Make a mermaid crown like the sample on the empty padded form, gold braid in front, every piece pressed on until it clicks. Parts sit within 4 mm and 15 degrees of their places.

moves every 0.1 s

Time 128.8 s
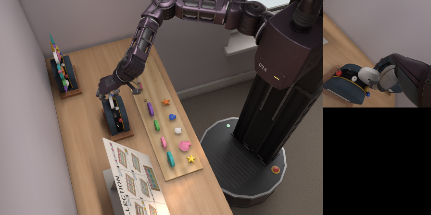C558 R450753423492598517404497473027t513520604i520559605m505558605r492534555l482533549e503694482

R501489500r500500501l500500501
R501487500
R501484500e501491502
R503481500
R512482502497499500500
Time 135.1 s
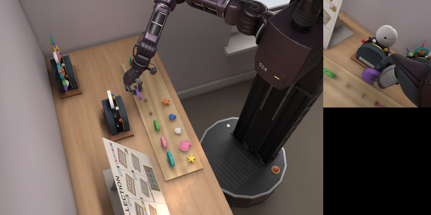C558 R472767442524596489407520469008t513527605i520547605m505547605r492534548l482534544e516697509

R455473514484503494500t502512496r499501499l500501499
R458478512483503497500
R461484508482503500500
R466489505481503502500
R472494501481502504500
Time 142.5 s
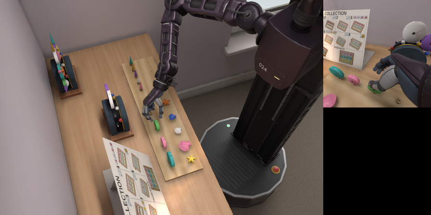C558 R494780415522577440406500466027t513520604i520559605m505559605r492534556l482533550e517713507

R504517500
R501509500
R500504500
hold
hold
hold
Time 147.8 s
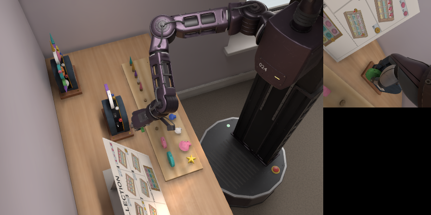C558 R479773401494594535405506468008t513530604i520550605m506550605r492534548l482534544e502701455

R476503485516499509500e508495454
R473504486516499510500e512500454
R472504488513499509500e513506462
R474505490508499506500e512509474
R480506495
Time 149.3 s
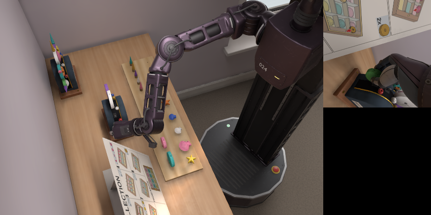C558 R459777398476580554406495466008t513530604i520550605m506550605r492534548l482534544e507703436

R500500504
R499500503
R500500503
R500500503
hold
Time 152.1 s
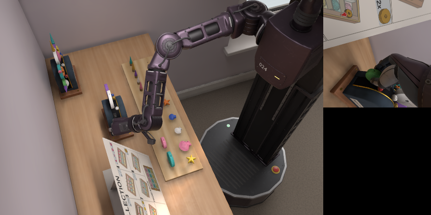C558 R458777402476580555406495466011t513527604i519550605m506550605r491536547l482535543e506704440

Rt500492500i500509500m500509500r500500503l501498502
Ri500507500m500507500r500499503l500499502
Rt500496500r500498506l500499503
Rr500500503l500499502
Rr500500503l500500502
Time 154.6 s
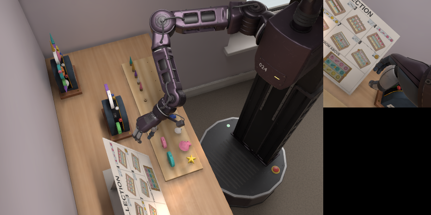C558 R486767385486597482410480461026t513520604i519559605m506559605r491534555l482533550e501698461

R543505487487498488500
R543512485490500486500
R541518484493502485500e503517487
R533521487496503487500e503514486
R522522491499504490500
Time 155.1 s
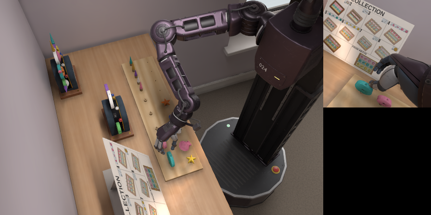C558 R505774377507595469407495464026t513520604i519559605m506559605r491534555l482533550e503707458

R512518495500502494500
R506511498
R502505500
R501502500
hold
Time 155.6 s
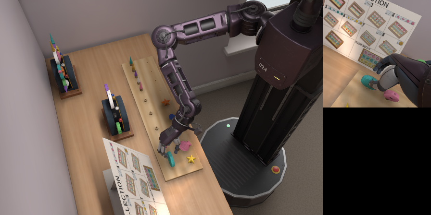C558 R508780376511594468406500466026t513520604i519559605m506559605r491534555l482533550e503711455

hold
hold
R501507500500501500500
R500514500
R500517499
R501517499
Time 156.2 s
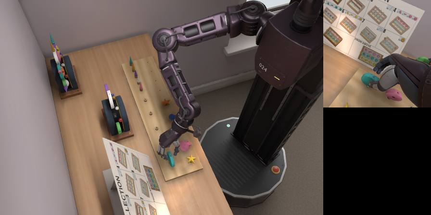C558 R508784376511594468406500467026t513520604i519559605m506559605r491534555l482533550e504714455

R502514500
R502511500
R501506500
R501503500
R501501500
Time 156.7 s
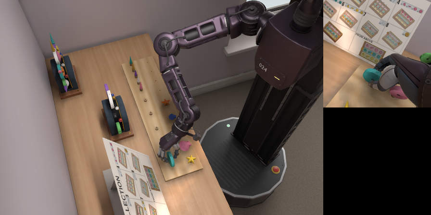C558 R508790376511594468406500467026t513520604i519559605m506559605r491534555l482533550e506718454

hold
R501500500
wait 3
Rt500505500i501496500m500495500
hold
Rt500505500i500496500m500495500
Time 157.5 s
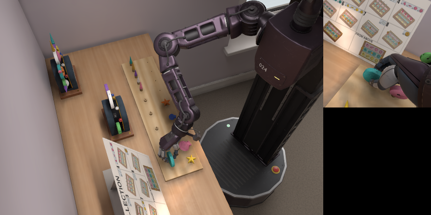C558 R508790376511594468406500467019t513524604i520555605m506555605r491534555l482533550e506718454

Rt500504500i500496500m500495500
Rt500504500i500496500m500495500
Rt500504500i500496500m500495500
Rt500504500i500496500m500495500
Rt499500500i500495500m499500500
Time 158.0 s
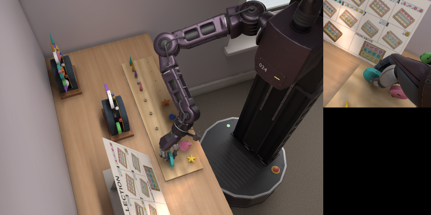C558 R508790376511594468406500467010t513527605i520550605m506549606r491534555l482533550e506718454

Rt500502499i499500500m499499499
Rt500507498i499499499m499497498r500500499l500500499
Rt501512497i499497499m500494498r500500498l501500498
Rt501514496i499495498m500493498r500500497
R501498499t501512496i499494498l501500498
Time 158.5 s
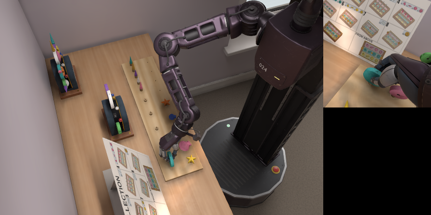C558 R508790376511594468406500467008t513529605i520550605m505549606r491534554l482533549e506718454

R501497499m500493497r500500498l501500498e499496498
R501494500t501512496r500500498e498493499
R501491500r500500498l500500498
R501488500
R501485500r500500498l500500498
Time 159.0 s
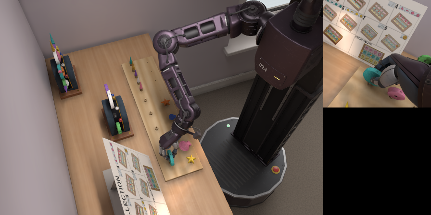C558 R508786376511594468406500467008t513529604i520550605m506549606r492533551l482533546e505715454

R496483502502500500500
R488481504505500501500r500501498l500501498
R477481508509499502500
R468480512512498503500e495472503
R463480515514498504500e496470502
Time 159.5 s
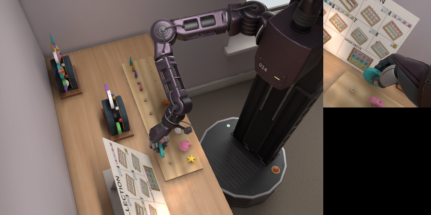C558 R497776381508598482406502465008t513529604i520550605m506549606r492534549l482534544e502705456

R461480516515499504500r500501499l500501499e497472503
R462480517515500504500e498476501
R463480517514500505500
R463480517514500506500
R462480518514500506500t500512496r500501499
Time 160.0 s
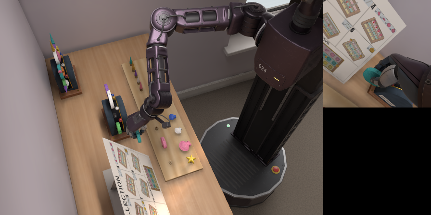C558 R478767390501600506406503465008t513529604i520550605m506549606r492535548l482535543e502693457

R463480518514500506500
R464480519515501507500e501487494
R470484518514501507500e501490493
R478489514511501506500e501494494
R487495511508501504500e501497496
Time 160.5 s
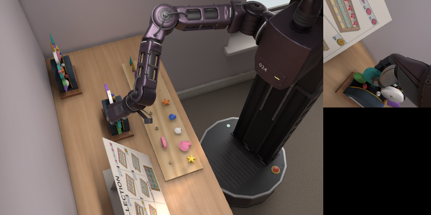C558 R459758401490595531405501467008t513529604i520550605m506549606r492536547l482535543e502687455

R493498507505501503500
R498500504
R500500501501500501500
R501500500
hold
hold
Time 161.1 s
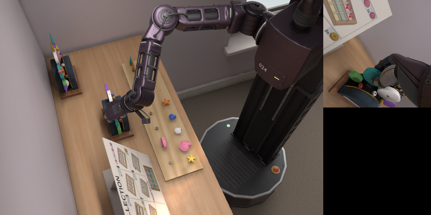C558 R457758402489593535405500468008t513529604i520550605m506549606r492536547l482535543e502687454

hold
R502501502501496500500
R501503505502493500500
R500504505502495500500
R501503503
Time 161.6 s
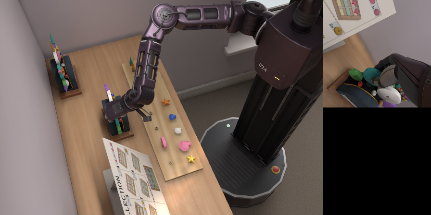C558 R457760404486592536408501462008t513529604i520550605m506549606r492536547l482535543e502688456

R501502502
R501502502
R500502502
R500502502
hold
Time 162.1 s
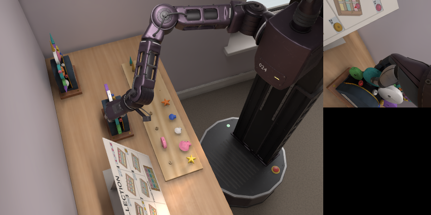C558 R456761405487592536408502462008t513529604i520550605m506549606r492536547l482535543e502688456

hold
hold
R501502502t501518493i499492497m499490494
R500505504t502522491i499489496m498487493
R500506506t502523490
R499505506m499488494
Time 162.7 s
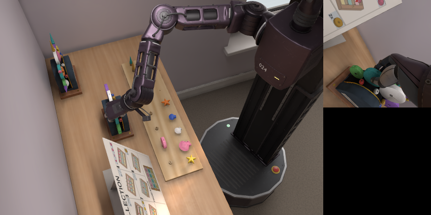C558 R456763407486592536408501461006t513529604i521549605m503548605r492536547l482535543e502690457

R499506506e499509507
R499508507500500500500e499511509
R498508507
R499507506
R500504503
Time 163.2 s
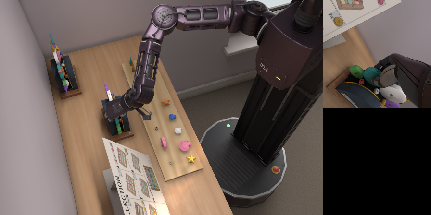C558 R456763407486593535408501461006t513530604i521549605m504547605r492536547l482535543e501692459

R500501501
R501500500
R501499499
R501498499
R502498499
R502498498
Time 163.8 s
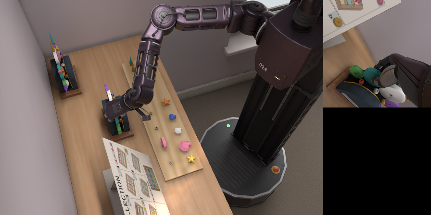C558 R456763407487592536408501461007t513529604i521549605m504548605r492536547l482535543e501691459

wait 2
R501498499t500512496i498495498m501494497
Rt501500500i500499500m500499500
Rt500498500i500502500m500502500
Rt500497500i501504500m499504500
Rt500492500i500510500m499510500r500500501l500500501
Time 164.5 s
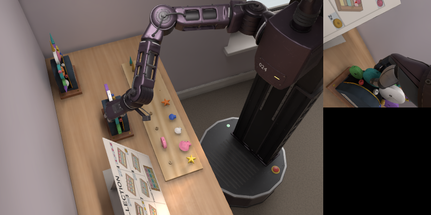C558 R456763406486592536408501461013t513525605i521552605m504551605r492536547l482535543e501691459

Rt500492499i500508500m500509500r500497503l501498502
Rt500495500i499505500m501506500r500498505l500498504
Rm502502500r500499503l500499503
Rr500500502l500500502
Rt500501500r500500502l500501503
R502498499
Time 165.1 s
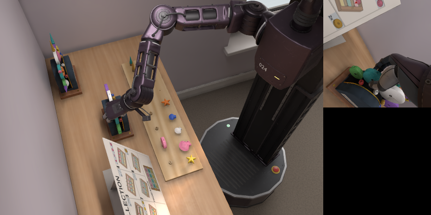C558 R456763406486592536408501461027t513519605i520559605m505558605r492534551l482533547e501691458

R503496498r500500502l500500501
R503493495r500500502l500500501
R504491492r500500502l501499501
R504488490
R505486490
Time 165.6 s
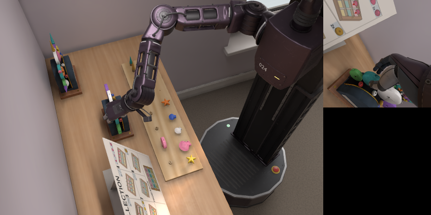C558 R457759403486592536408501461026t513520605i520559605m505558605r492534555l482533550e502690457

R510488489
R520494487498500500500
R529502488495500499500
R536511491492501498500e500501504
R540518494490501497500
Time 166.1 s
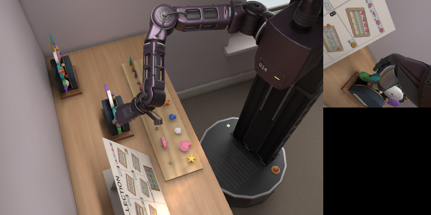C558 R466757397487594531408500461026t513520605i520559605m505558605r492534555l482533550e502689456

R541521496489501496500
R540523497490502496500
R538525498490502496500
R538527498490501496500
R537528499491501496500
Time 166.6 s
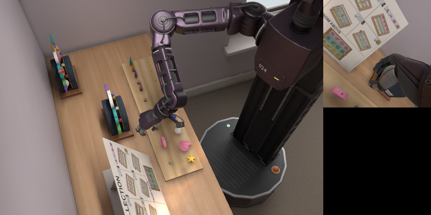C558 R487770395494599513407499464026t513520605i520559605m505558605r492534555l482533550e501697458

R532526500492502497500
R526522500493502497500e502516499
R519516500495501498500
R511511500
R506507500499500499500
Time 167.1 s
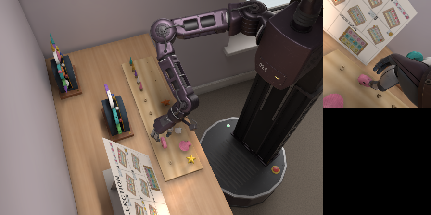C558 R501782395499600500406499466026t513520605i520559605m505558605r492534555l482533550e502705458

R503503500
hold
hold
R501507500
R502515499
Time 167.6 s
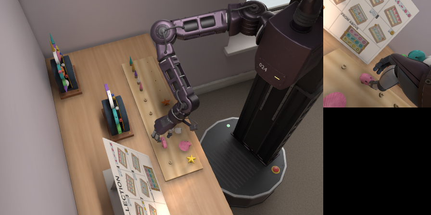C558 R502784395500600500406500467026t513520605i520559605m505558605r492534555l482533550e503707458

R502519500
R501518500
R502515500
R501510499
R501506500500501501500
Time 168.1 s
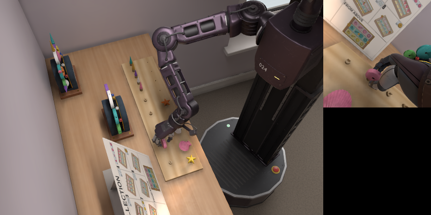C558 R502793394500600500406500466026t513520605i520559605m505558605r492534555l482533550e504713456

R501503500e500500497
R501501500500500500500
hold
hold
Rt500506500i500496500m500495500
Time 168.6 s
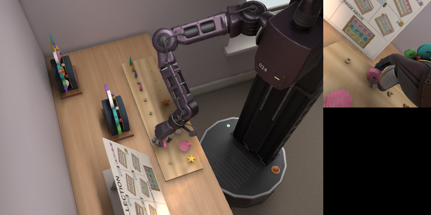C558 R502794395500600500406500467026t513520605i520559605m505558605r492534555l482533550e504713455

hold
Ri500496500m500495500
Rt500505500i500496500m500495500
Rt500505500i500496500m500495500
Rt500505500i500496500m500495500
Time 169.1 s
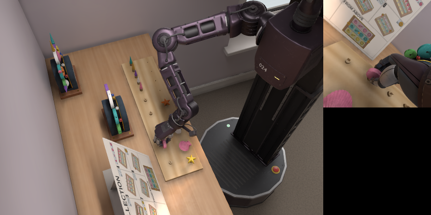C558 R502794395500600500406500467012t513528605i520552605m505551606r492534555l482533550e504713455

Rt500505500i500495500
Rt500502499i500498500m500498499
Rt500506498m500497498
Rt501511496i499497498m500495497r500500498l500500498
Rt501514495i499495498m499493497
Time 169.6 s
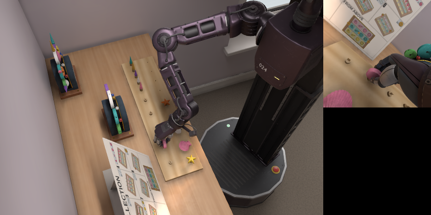C558 R502794395500600500406500467008t513530605i520551605m506550605r492534554l482533549e504713455

R501498500t501513496r500500497l501500498
R501496500l501500498
R501492499i499494498m500493497r500500498
R501489499r500500498l500500498
R501486500
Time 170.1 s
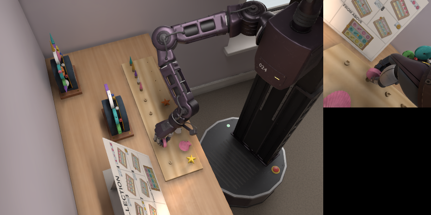C558 R502790394500600500406500467008t513530605i520551605m505549605r492534551l483533546e504711456

R501485502r500500498l500500498
R503483510497500497500
R505483521493500493500
R505484533489500490500r500501498l500501499e500487554
R503487541487501489500
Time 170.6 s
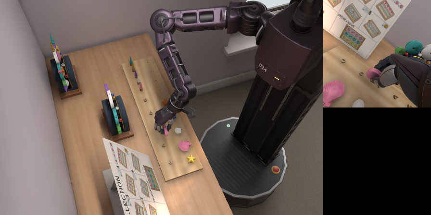C558 R504782405510599488406506467008t513530605i520551605m505549605r492534548l482533544e502706471

R499490543485501488500
R495491542484501489500
R490492538483501490500t500512496r499501499l500501499
R487494534484501491500
R488496525487501494500
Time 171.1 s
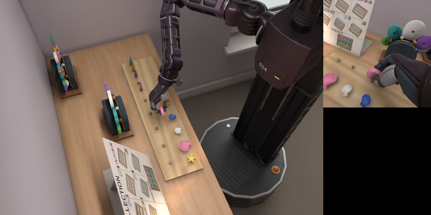C558 R500778423526589462407513466008t513530605i520551605m505549605r492535547l482535543e514702505

R490497516490501496500
R494498507494501498500
hold
R500500500
hold
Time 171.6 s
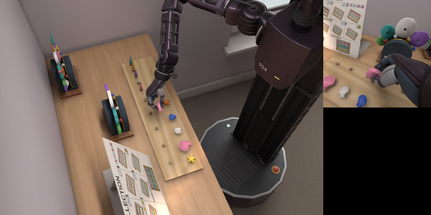C558 R497777427529584454407513466008t513530605i520551605m505549605r491535547l482535543e518701511

B501499499
R501500499 B504492495
B511479488
B518466481
B521459477
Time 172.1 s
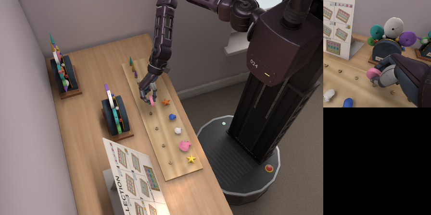C558 R487777437526584453406513470008t513530605i520551605m505549605r491535547l482535543e512701518

B520460478
B516469482
B509483490
hold
hold
